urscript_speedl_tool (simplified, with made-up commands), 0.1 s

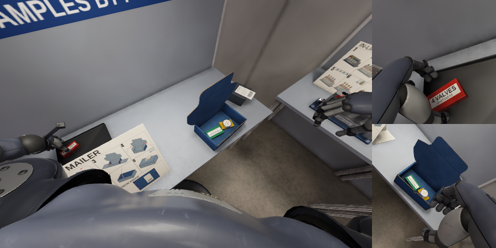R 416 311 177, 0 100 0, -77 0 63, 40, tips 15 19 124, 21 74 125, 4 74 125, -12 75 122, -27 77 109. L -633 609 234, 1 100 0, 84 -1 -54, 68, tips 15 -5 124, 24 -87 126, 7 -88 126, -10 -40 66, -21 -39 60. Base. Camera 668, 0 86 52, 100 0 0

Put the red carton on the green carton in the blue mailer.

right: speedl(in_tool([0.000, 0.000, 0.000, 0.00, 0.00, 0.00]), a=5)
right: rq_move(149)
right: set_thumb([0.000, 0.000, 0.000])
right: set_index([0.000, 0.000, 0.000])
right: set_middle([0.000, 0.000, 0.000])
right: set_ring([0.000, 0.000, 0.000])
right: set_little([0.000, 0.000, 0.000])
left: speedl(in_tool([0.007, -0.005, 0.086, 0.00, 0.00, 0.00]), a=5)
left: rq_move(91)
left: set_thumb([0.000, -0.025, 0.000])
left: set_index([0.000, 0.021, 0.000])
left: set_middle([0.000, 0.026, 0.000])
left: set_ring([0.000, 0.000, 0.000])
left: set_little([0.000, 0.000, 0.000])
set_base([0.000, 0.000, 0.00])
